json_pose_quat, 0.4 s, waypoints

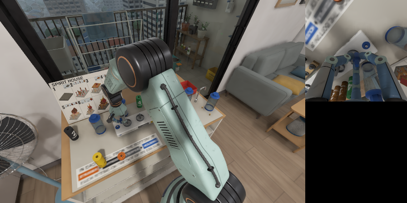R 515 36 124, 0 0 -100, 99 13 0, 14, tips 0 -14 146, 14 8 146, -13 8 146. Base. Camera 35 161 749, 56 -43 -71, -61 -79 0
{"arm": {"position": [0.515, 0.036, 0.124], "rotation": [0.001, 0.660, 0.751, -0.001], "gripper": 0.014, "thumb": [0.000, -0.014, 0.146], "index": [0.014, 0.008, 0.146], "middle": [-0.013, 0.008, 0.146]}, "base": [0.000, 0.000, 0.000]}

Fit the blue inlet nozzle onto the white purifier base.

{"arm": {"position": [0.541, 0.063, 0.098], "rotation": [0.000, 0.636, 0.771, 0.004], "gripper": 0.000, "thumb": [0.000, -0.004, 0.141], "index": [0.000, -0.001, 0.138], "middle": [-0.001, 0.001, 0.139]}}
